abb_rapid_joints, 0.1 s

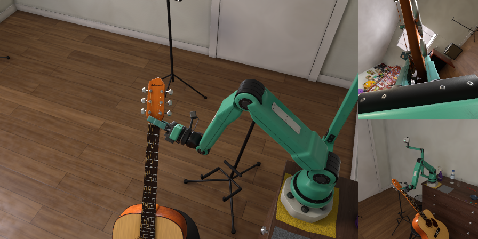R joints 1 46 116 -87 46, 607 -15 994, 97 -2 26, 17 -69 -70, 27. Camera 181 660 1914, 27 -59 -76, -92 -39 -3
MoveAbsJ [1.4,46.1,116.3,-87.4,46.5], vmax, fine, tool0;
g_MoveTo 27.0;

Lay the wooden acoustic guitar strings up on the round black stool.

MoveAbsJ [7.0,52.4,114.6,-92.6,52.1], vmax, fine, tool0;
g_MoveTo 0.0;
